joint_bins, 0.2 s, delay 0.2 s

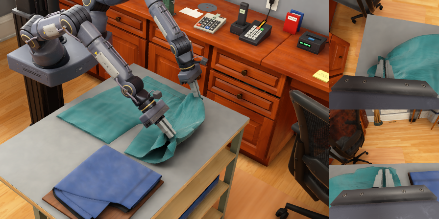R joints 2 57 -12 67 -24 1 13, 776 -285 131, 80 -2 -60, -3 -100 -1, 8. L joints -18 68 -7 57 -30 37 30, 714 48 87, 44 -1 -90, -4 -100 -1, 4. Torso joints 448. Base. Camera 1320 -1353 1189, -37 69 -62, 86 51 6

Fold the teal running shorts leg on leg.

122 124 118 136 131 119 131 12 127 124 127 134 127 124 130 0 128 128 128 128
